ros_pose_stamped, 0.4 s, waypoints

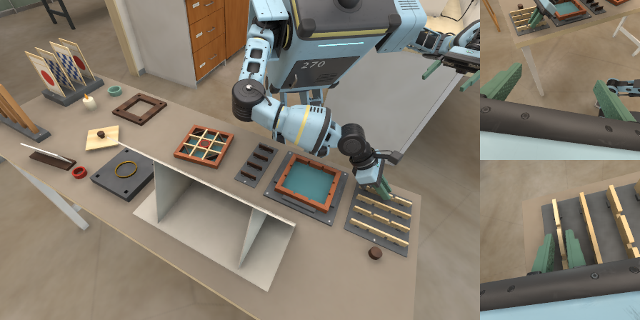R 651 -3 26, 46 56 -69, 78 -63 1, 18. L 369 297 199, 36 -78 -52, -93 -32 -17, 110. Base. Camera 970 -506 623, -65 12 -75, 17 98 1
right_pose: {position: {x: 0.6512, y: -0.0032, z: 0.0260}, orientation: {x: -0.829, y: -0.396, z: -0.358, w: 0.168}}
right_gripper: {position: 0.0184}
left_pose: {position: {x: 0.3695, y: 0.2966, z: 0.1987}, orientation: {x: 0.683, y: -0.541, z: 0.437, w: 0.224}}
left_gripper: {position: 0.1100}
base: {forward: 0.0000, left: 0.0000, turn_left: 0.000}

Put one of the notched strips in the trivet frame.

right_pose: {position: {x: 0.6522, y: -0.0034, z: 0.0255}, orientation: {x: -0.828, y: -0.396, z: -0.359, w: 0.167}}
right_gripper: {position: 0.0004}
left_pose: {position: {x: 0.3694, y: 0.2967, z: 0.1987}, orientation: {x: 0.683, y: -0.541, z: 0.437, w: 0.224}}
base: {forward: -0.0002, left: 0.0000, turn_left: 0.000}
